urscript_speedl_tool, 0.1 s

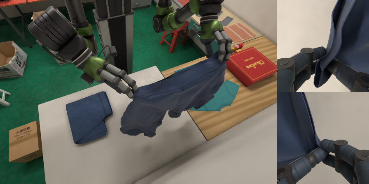R -4 304 175, 85 15 -51, 7 -98 -16, 0, tips 0 -3 144, 12 5 145, -12 5 145. L 305 317 327, 17 17 -97, -9 98 15, 0, tips 0 6 146, 12 -4 147, -12 -6 148. Base. Camera 865, 4 87 50, 100 -5 0

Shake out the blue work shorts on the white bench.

speedl(in_tool([0.000, 0.000, 0.000, 0.00, 0.00, 0.00]), a=5) # right
rq_move(255) # right
set_thumb([0.000, 0.000, 0.000]) # right
set_index([0.000, 0.000, 0.000]) # right
set_middle([0.000, 0.000, 0.000]) # right
speedl(in_tool([0.000, 0.000, 0.000, 0.00, 0.00, 0.00]), a=5) # left
rq_move(255) # left
set_thumb([0.000, 0.000, 0.000]) # left
set_index([0.000, 0.000, 0.000]) # left
set_middle([0.000, 0.000, 0.000]) # left
set_base([0.000, 0.000, 0.00])
